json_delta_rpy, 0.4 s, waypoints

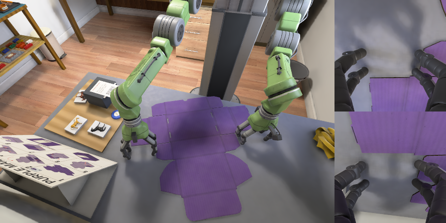R 739 -248 20, 27 14 -95, -44 90 0, 79, tips 18 -48 146, 18 48 146, -18 48 147, -18 -48 147. L 542 162 15, 5 2 -100, 44 -90 0, 80, tips 18 48 147, 18 -48 146, -18 -48 146, -18 48 146. Base. Camera 951 -41 645, -55 -22 -81, -31 95 -4

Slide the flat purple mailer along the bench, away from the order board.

{"right": {"position": {"x": 1.9, "y": 0.6, "z": -8.0}, "rotation": {"roll": -0.3, "pitch": 0.0, "yaw": 0.0}, "thumb": {"thumb_x": 0.0, "thumb_y": -0.1, "thumb_z": -0.3}, "index": {"index_x": 0.0, "index_y": 0.1, "index_z": -0.2}, "middle": {"middle_x": 0.0, "middle_y": 0.5, "middle_z": -0.7}, "ring": {"ring_x": 0.0, "ring_y": -0.5, "ring_z": -0.7}}, "left": {"position": {"x": 1.9, "y": 0.6, "z": -6.0}, "rotation": {"roll": 0.3, "pitch": 0.1, "yaw": -0.5}, "grip": 0.64, "index": {"index_x": 0.0, "index_y": -0.6, "index_z": 0.1}, "middle": {"middle_x": 0.0, "middle_y": -0.5, "middle_z": 0.5}, "ring": {"ring_x": 0.0, "ring_y": 0.0, "ring_z": 0.4}}, "base": {"forward": -32.3, "left": -2.3, "turn_left": 0.0}}
